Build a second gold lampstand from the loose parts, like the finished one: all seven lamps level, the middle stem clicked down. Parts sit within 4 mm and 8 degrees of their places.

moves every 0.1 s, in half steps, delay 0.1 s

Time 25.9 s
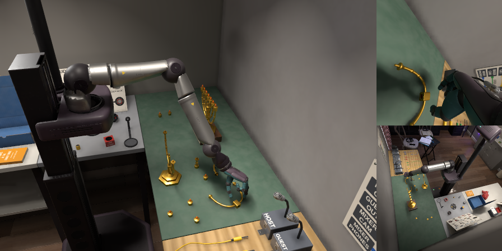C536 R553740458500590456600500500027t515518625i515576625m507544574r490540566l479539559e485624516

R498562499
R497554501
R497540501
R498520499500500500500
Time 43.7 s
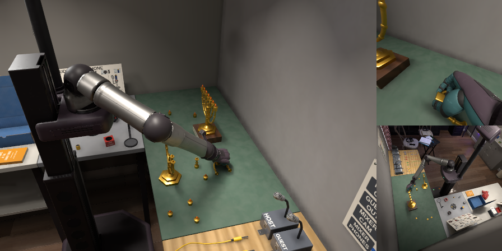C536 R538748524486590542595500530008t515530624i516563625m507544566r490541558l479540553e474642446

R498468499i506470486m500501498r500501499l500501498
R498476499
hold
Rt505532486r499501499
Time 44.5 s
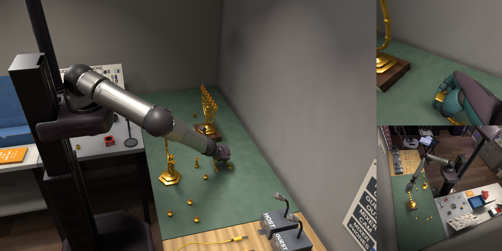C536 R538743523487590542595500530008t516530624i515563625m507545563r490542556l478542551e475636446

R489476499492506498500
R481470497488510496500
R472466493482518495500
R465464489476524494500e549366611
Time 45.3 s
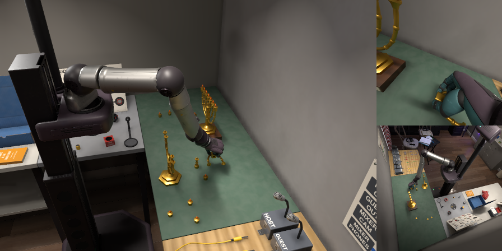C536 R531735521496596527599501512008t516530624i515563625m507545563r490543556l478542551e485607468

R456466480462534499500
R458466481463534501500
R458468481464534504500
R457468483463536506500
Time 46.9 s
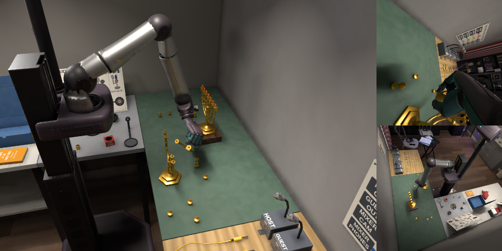C536 R503715506469587461577499436008t516530624i515563625m507545563r490543556l478542551e472585527

R461476480477536527500
R461478480479536527500
R463486481479534527500
R463490481481534528500
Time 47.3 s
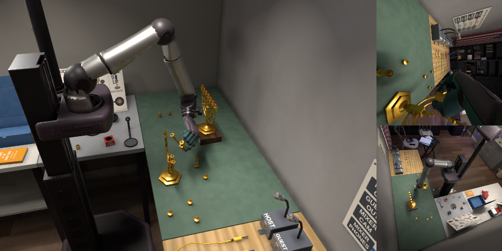C536 R496711503448575458563500422008t516530624i515563625m507545563r490543556l478542551e475589524

R464498483483534529500
R464504483484534530500
R464508486486534531500
R464510486486534531500
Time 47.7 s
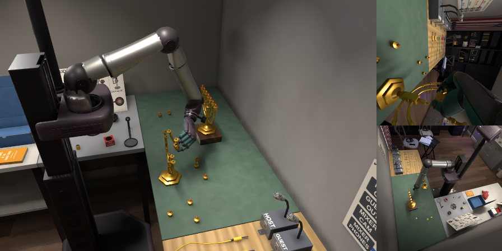C536 R489710501429561463546500411008t516530624i515563625m507545563r490543556l478542551e479596521

R468510488489532530500
R471510487491528527500
R476506490494522520500
R482504491497516514500
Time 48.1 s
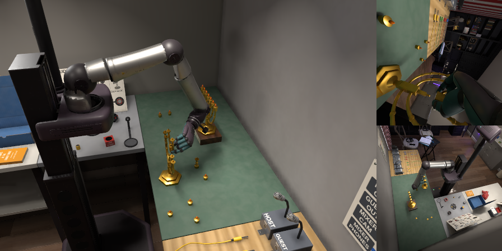C536 R483711499414544474529499404008t516530624i515563625m507545563r490543556l478542551e483606517

hold
R495500497500504504500
hold
hold
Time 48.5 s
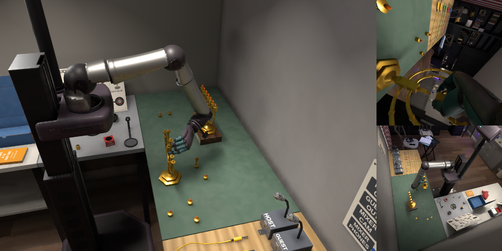C536 R481711498410539480522500402008t516530624i515563625m507545563r490543556l478542551e485610515

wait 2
R499500497
R498500495e498502508
Re498502508
hold
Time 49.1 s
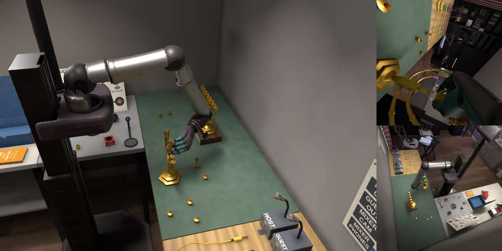C536 R481711498410538480522500402008t516530624i515563625m507545563r490543556l478542551e485610515

hold
hold
R498498499503498495500
R499502502508496488500
R499504502509494487500
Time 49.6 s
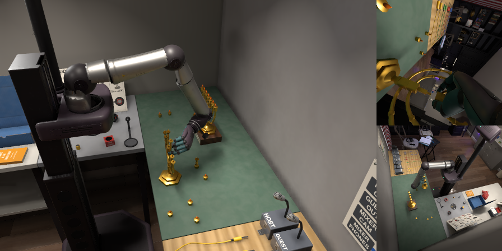C536 R481711498410539480522500402008t516530624i515563625m507545563r490543556l478542551e484610516

R497508501507496490500
R498510499
R499512497
R499512497
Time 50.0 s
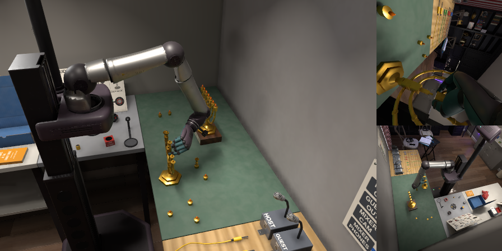C536 R481713499413545479524503403008t516530624i515563625m507545563r490543556l478542551e484607516

R499512497
R498512499
R498512499
R498512499t501532486i506469485
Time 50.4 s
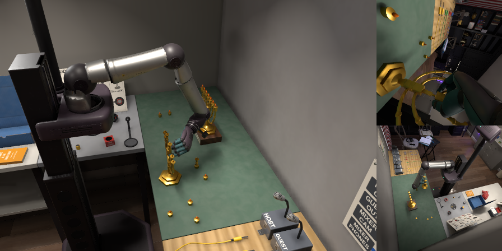C536 R481715498413545479524503403008t516530624i515563625m507545563r490543556l478542551e484609516

R499512497
R499512497
R499512497
R498512499
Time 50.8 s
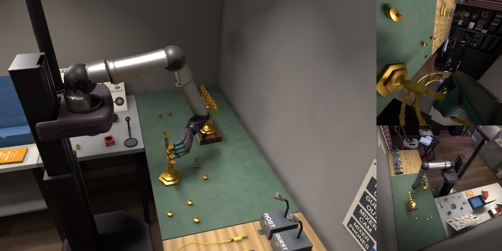C536 R481718498413545479524503403008t513531624i516563625m507545563r490543556l478542551e484611516

R498512499t505532486
R498512499
R498512499t507531487
R498514499
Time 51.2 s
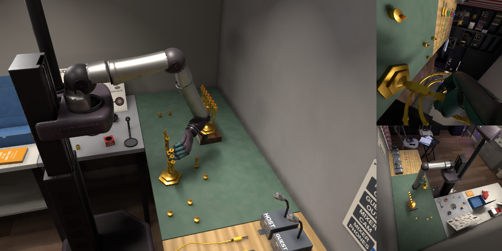C536 R481720498413545479524503403008t511531624i516563625m507545563r490543556l478542551e485613516

R498496499
Rt509531486
hold
R498496499
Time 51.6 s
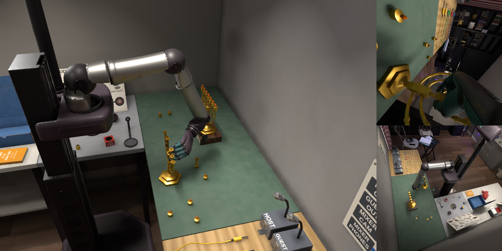C536 R481720498413545479524503403008t514531624i516563625m507545563r490543556l478542551e485614516

hold
hold
R498506499
R498512499
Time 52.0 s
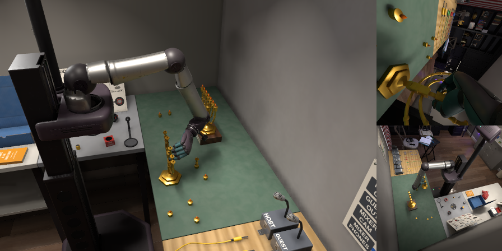C536 R481720498413545479524503403008t516531624i516563625m507545563r490543556l478542551e485613516

R498520499
R498524499
R498522499
R498516499
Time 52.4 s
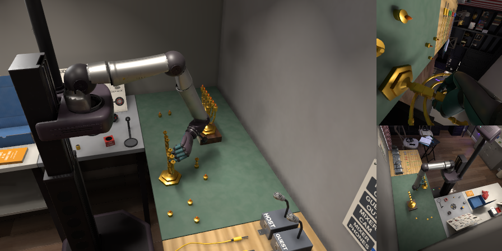C536 R481723498413545479524503403008t516531624i516563625m507545563r490543556l478542551e485616516

hold
hold
hold
Rt502524491i504476490
Rt500508498i501491498
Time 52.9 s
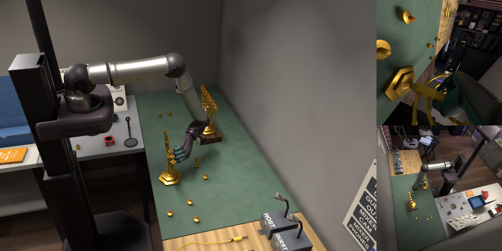C536 R481725498413545479524503403008t516531624i516563625m507545563r490543556l478542551e485618516

Rt500499500i500501500
Rt500497500i499503500
Rt500495500i500504500
Rt500492500i500507500m500499505r500500503l500499504
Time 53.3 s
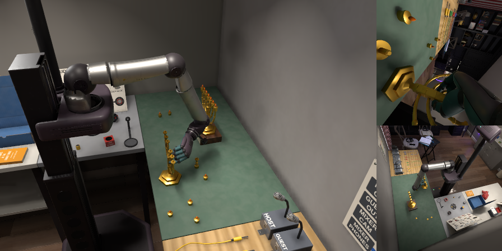C536 R481725499413545479524503403012t516529624i516566626m507545563r490543556l478542551e485618516

Rt499494500i499506500m500498507r500499504l500499503
Ri499503500m500498508r500498507l501498506
Rm500500506l500500503
R505498498i500499500m500501504r500501503l500501503
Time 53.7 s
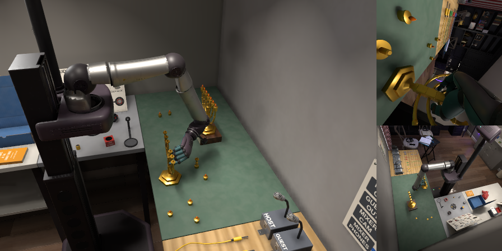C536 R481725499413545479524503403020t516522624i515572626m507543570r490541560l478540554e485618516

R513496500t500500501r500500502l500500502
R527494505r500500502
R536488509501498498500t500501500m500500501
R545472514502496492500l501500501
